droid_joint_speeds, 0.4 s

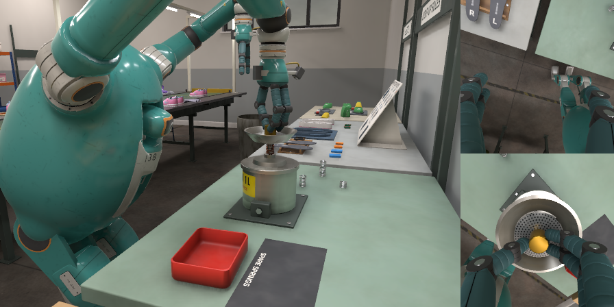R joints 145 55 -107 106 122 -73 127, 447 -73 203, -1 0 -100, 54 -84 -1, 20, tips 0 -18 144, 12 18 146, -12 19 146. L joints 158 106 -102 115 -60 110 -47, 354 361 322, 0 0 -100, 0 -100 0, 126, tips 0 75 145, 12 -74 147, -12 -74 147. Torso joints 413. Base. Camera 440 -880 333, -10 97 -24, 99 11 -1

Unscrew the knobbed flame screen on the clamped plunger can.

[-0.03, 0.01, 0.04, 0.00, -0.02, -0.02, -0.18, 0.99, 0.000, 0.060, -0.036, 0.000, -0.049, -0.022, 0.000, -0.051, -0.024, 0.00, 0.00, 0.00, 0.00, 0.00, 0.00, 0.00, 0.00, 0.000, 0.000, 0.000, 0.000, 0.000, 0.000, 0.000, 0.000, 0.000, 0.000, 0.000, 0.000, 0.000]
